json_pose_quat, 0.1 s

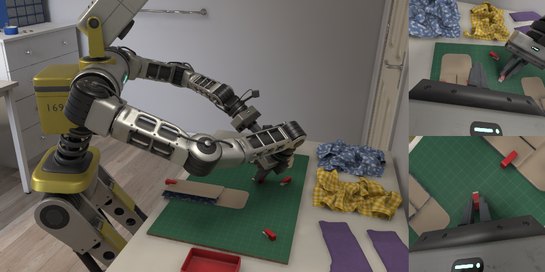R 516 -59 29, -30 42 -86, 82 58 0, 12. L 553 51 105, 65 -45 -62, -57 -82 0, 0. Base. Camera 269 -1140 638, 6 92 -39, 100 -7 0
{"right": {"position": [0.516, -0.059, 0.029], "rotation": [0.238, -0.444, -0.855, -0.122], "gripper": 0.012}, "left": {"position": [0.553, 0.051, 0.105], "rotation": [0.132, 0.858, -0.269, 0.418], "gripper": 0.000}, "base": [0.000, 0.000, 0.000]}

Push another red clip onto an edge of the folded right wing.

{"right": {"position": [0.515, -0.058, 0.041], "rotation": [0.234, -0.470, -0.841, -0.130], "gripper": 0.000}}
